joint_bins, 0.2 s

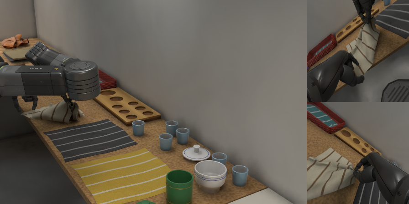R joints 105 59 -86 144 -121 92 -82, 406 -181 88, 2 10 -99, 98 -20 0, 0, tips 18 41 123, 19 55 124, 7 45 62, -10 43 56, -22 42 51. L joints 76 22 -78 143 40 -103 85, 322 -10 29, -5 -9 -99, -93 37 2, 24, tips 15 -20 124, 15 -73 126, 6 -43 74, -10 -40 65, -21 -39 59. Torso joints 164. Base. Camera -380 -1375 602, 68 65 -35, 69 -72 0

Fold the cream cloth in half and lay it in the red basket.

128 128 128 128 128 128 128 1 128 128 128 128 128 128 128 128 128 128 128 128 128 128 128 137 130 131 120 138 136 124 66 128 128 128 128 128 128 128 128 128 128 128 128 128 128 129 128 128 128 128
